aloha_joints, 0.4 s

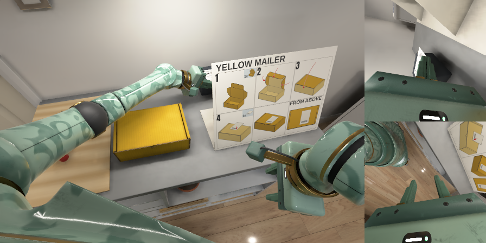R joints 100 38 -103 144 104 -99 40, 304 -125 177, 15 3 -99, 98 14 16, 46. L joints 52 20 -46 57 107 -41 -142, 673 92 84, 55 -72 -42, -25 34 -91, 0. Torso joints 342. Base. Head 20 54. Camera 133 25 568, 55 20 -81, 34 -94 0
[0.901, 0.357, -0.809, 0.991, 1.876, -0.709, -2.483, 0.00, 1.744, 0.667, -1.800, 2.520, 1.809, -1.728, 0.696, 0.42, 0.342, 0.000, 0.000, 0.000, 0.351, 0.949]

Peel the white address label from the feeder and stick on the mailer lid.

[0.945, 0.411, -0.875, 1.063, 1.864, -0.687, -2.382, 0.00, 1.746, 0.668, -1.799, 2.521, 1.811, -1.728, 0.697, 0.42, 0.341, 0.000, 0.000, 0.000, 0.349, 0.948]
